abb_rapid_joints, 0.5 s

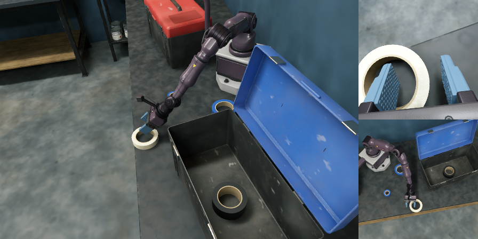R joints -9 69 -26 84 -77 16 -46, 528 -181 45, 41 -61 -69, -83 -56 1, 56. Camera 1076 476 889, -54 -46 -70, -58 81 -8
MoveAbsJ [-9.3,69.4,-26.4,84.1,-77.5,15.5,-45.6], vmax, fine, tool0;
g_MoveTo 56.0;

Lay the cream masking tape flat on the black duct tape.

MoveAbsJ [-8.8,73.2,-26.9,81.0,-78.1,14.8,-43.6], vmax, fine, tool0;
g_MoveTo 12.4;
